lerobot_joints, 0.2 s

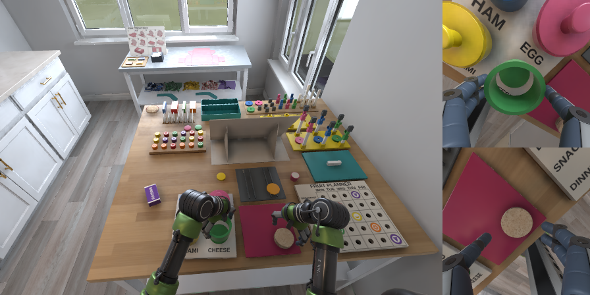R joints 17 -10 126 -145 95 -54, 415 -259 944, 0 0 -100, -68 -73 0, 82, tips 0 -50 145, 12 49 146, -12 49 146. L joints -28 1 116 19 -80 154, 447 -12 951, 1 -2 -100, 55 -83 2, 87, tips 0 52 146, 12 -52 147, -12 -52 146. Torso joints 683. Base. Camera 114 -5 1691, 70 -3 -71, -5 -100 0
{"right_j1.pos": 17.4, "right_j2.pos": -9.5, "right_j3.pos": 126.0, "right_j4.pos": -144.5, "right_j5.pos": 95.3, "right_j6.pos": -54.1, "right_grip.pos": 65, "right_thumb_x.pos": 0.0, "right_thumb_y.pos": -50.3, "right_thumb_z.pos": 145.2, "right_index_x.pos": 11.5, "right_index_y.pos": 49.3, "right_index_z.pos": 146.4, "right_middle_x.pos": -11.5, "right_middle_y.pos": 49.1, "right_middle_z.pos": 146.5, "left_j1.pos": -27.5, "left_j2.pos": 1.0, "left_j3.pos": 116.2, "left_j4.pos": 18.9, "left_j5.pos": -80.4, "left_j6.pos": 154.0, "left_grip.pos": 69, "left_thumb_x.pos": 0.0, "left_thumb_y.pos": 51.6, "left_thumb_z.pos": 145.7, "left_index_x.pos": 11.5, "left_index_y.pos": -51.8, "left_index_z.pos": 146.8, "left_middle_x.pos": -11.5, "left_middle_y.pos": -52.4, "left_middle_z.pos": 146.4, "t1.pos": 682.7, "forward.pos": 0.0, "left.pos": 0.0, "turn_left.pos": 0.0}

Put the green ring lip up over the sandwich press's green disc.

{"right_j1.pos": 17.4, "right_j2.pos": -9.5, "right_j3.pos": 126.0, "right_j4.pos": -144.5, "right_j5.pos": 95.3, "right_j6.pos": -54.1, "right_grip.pos": 65, "right_thumb_x.pos": 0.0, "right_thumb_y.pos": -50.4, "right_thumb_z.pos": 145.2, "right_index_x.pos": 11.5, "right_index_y.pos": 49.1, "right_index_z.pos": 146.2, "right_middle_x.pos": -11.5, "right_middle_y.pos": 49.2, "right_middle_z.pos": 146.4, "left_j1.pos": -27.5, "left_j2.pos": 0.9, "left_j3.pos": 116.1, "left_j4.pos": 18.9, "left_j5.pos": -80.2, "left_j6.pos": 153.9, "left_grip.pos": 56, "left_thumb_x.pos": 0.0, "left_thumb_y.pos": 39.1, "left_thumb_z.pos": 145.8, "left_index_x.pos": 11.5, "left_index_y.pos": -43.7, "left_index_z.pos": 146.9, "left_middle_x.pos": -11.5, "left_middle_y.pos": -42.4, "left_middle_z.pos": 147.2, "t1.pos": 682.7, "forward.pos": -0.1, "left.pos": -0.2, "turn_left.pos": 0.0}
